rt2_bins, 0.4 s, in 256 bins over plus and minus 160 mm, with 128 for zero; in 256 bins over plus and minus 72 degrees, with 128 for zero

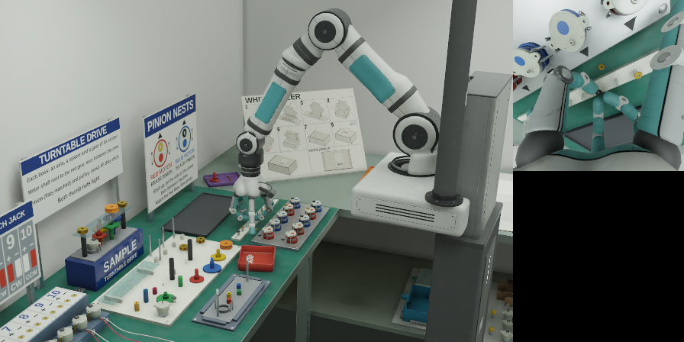R 534 53 20, 0 0 -100, 98 21 0, 15, tips 0 -16 132, 113 -36 129, 9 12 133, -9 13 133, -112 -36 130. Camera -348 1736 885, 43 -83 -35, -89 -46 0

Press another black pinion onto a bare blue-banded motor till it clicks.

0 128 128 127 128 128 128 254 128 134 128 128 128 128 125 124 128 131 124 128 128 128 128
